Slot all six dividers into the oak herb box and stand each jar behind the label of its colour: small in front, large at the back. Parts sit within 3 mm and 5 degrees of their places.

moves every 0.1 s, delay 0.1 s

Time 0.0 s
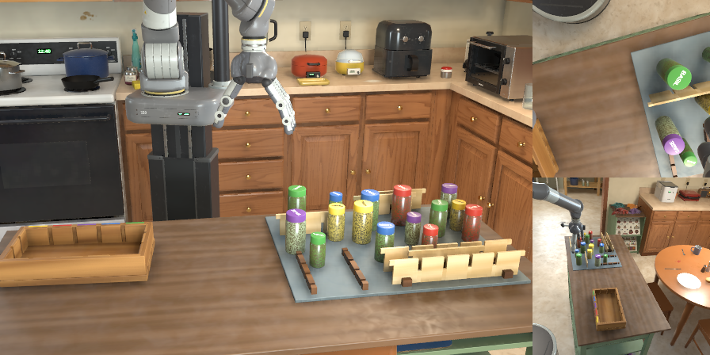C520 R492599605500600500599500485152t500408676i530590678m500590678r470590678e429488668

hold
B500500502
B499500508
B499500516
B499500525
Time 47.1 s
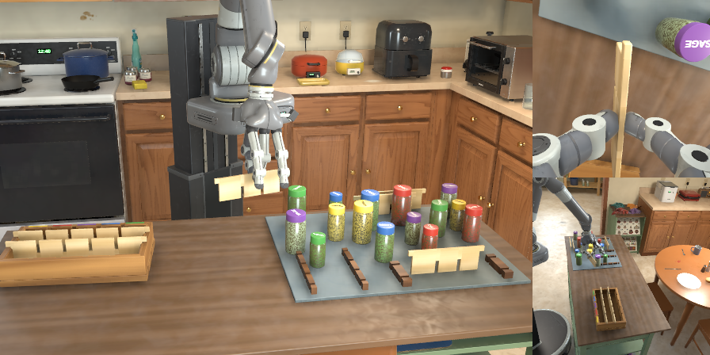C520 R490623578493599484545489411000t500487675i530598675m500510678r470595676e482484656

R442502487499481501500
R443502487499480502500
R444502488499480502500
R443502487499480501500
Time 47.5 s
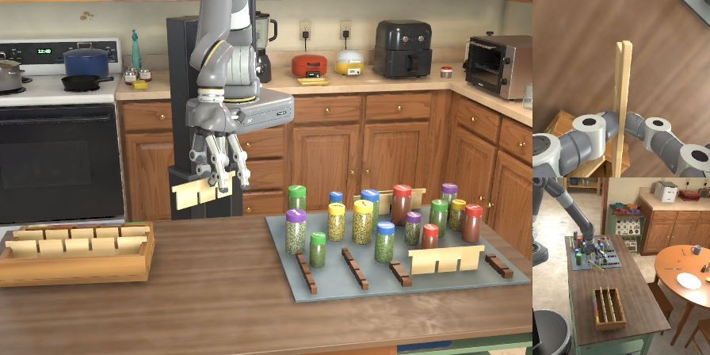C520 R464624572497598482569489428000t500487675i530594676m500510678r470594676e473485652

R442503488499479501500
R440503487499479501500
R438502486499478501500
R436502486498478501500
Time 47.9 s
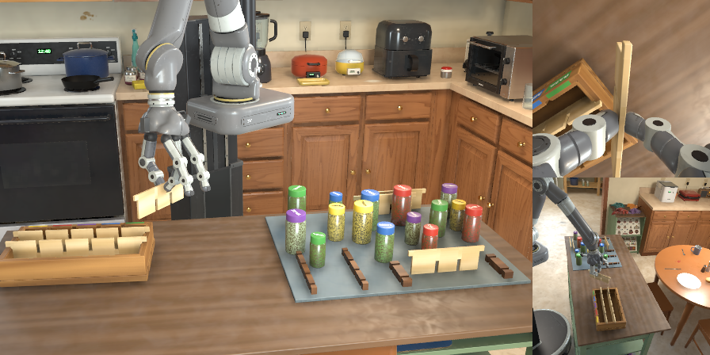C520 R438626566502598481588489454000t500487675i530594676m500510678r470594676e459489646

R435503486498479501500e454519490
R436503486498481501500
R435503485499482501500
R436504485499484500500
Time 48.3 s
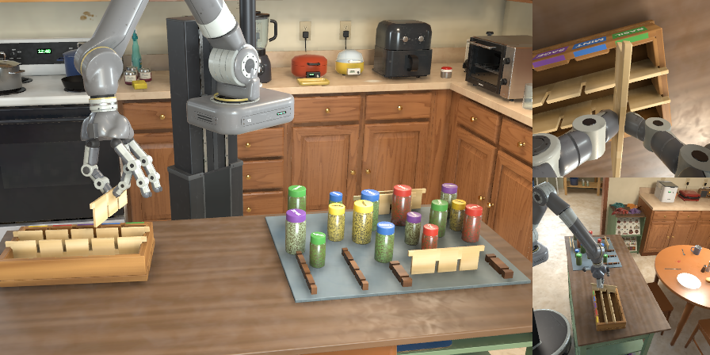C520 R409627559508598481598489485000t500487675i530594676m500510678r470594676e439497641

R439505486499487500500
R444505488499489501500
R457505491499493501500
R470505493499496501500
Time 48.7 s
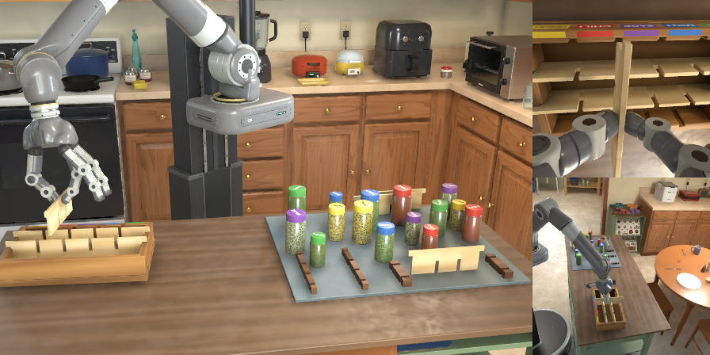C520 R382629553512598483599489507000t500487675i530594676m500510678r470594676e422511635

R482505496499498501500
R491504498
R497502499
hold
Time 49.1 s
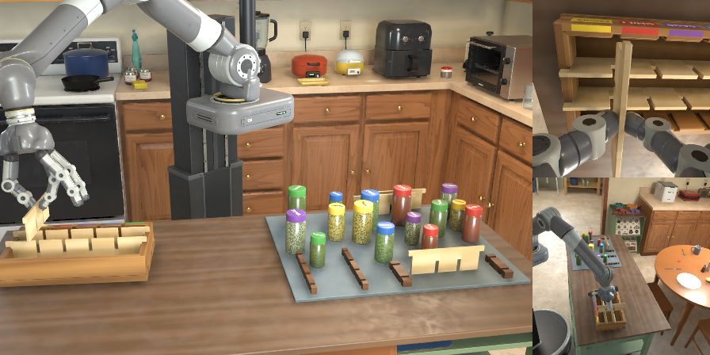C520 R372631551513598482599489511000t500487675i530594676m500510678r470594676e416518633

hold
hold
R501500500
R501504500499499500500
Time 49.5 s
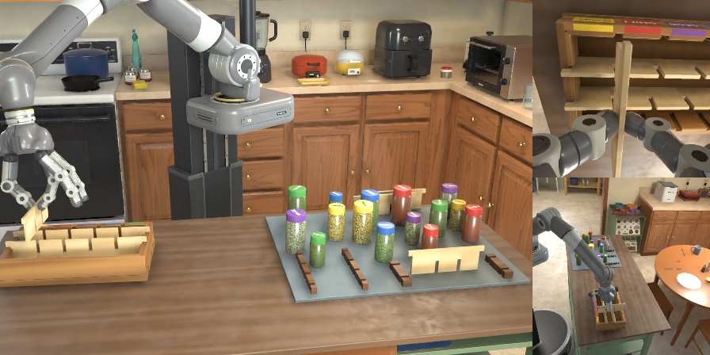C520 R372631551512598482599490511000t500487675i530594676m500510678r470594676e416518633

R501508500499499499500
R500511501
R499512500
R500512500
